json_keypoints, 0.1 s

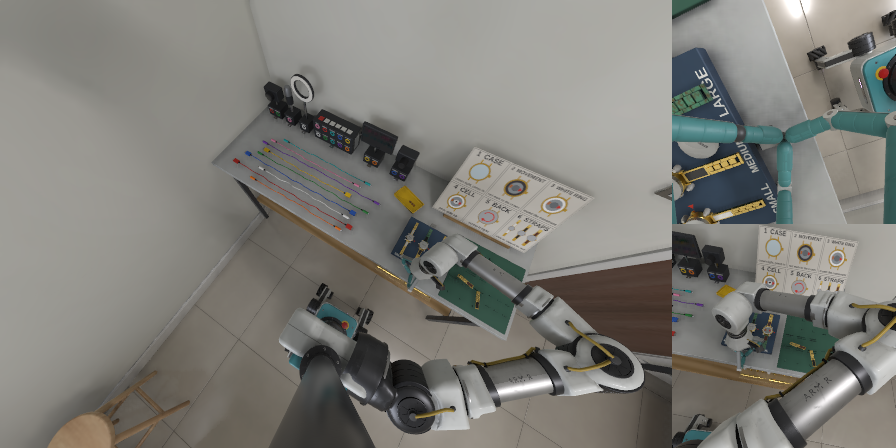R 405 -176 -1, 0 -1 -100, -57 82 -1, 5, tips 0 -8 166, 8 4 166, -8 5 167. Base. Camera 136 19 951, 31 18 -93, 49 -87 -1
{"arm": {"points": [405.1, -175.6, 119.0, 412.3, -186.7, -0.9, 398.0, -166.1, -1.1], "thumb": [0.0, -8.4, 165.6], "index": [7.8, 4.2, 165.9], "middle": [-8.0, 5.3, 166.8]}, "base": [0.0, 0.0, 0.000]}

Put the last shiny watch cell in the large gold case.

{"arm": {"points": [412.4, -180.0, 129.8, 419.8, -187.4, 9.9, 405.2, -173.8, 9.8], "thumb": [0.0, 0.6, 159.8], "index": [-4.3, -2.8, 158.8], "middle": [3.8, -0.9, 159.8]}, "base": [0.0, 0.1, 0.000]}
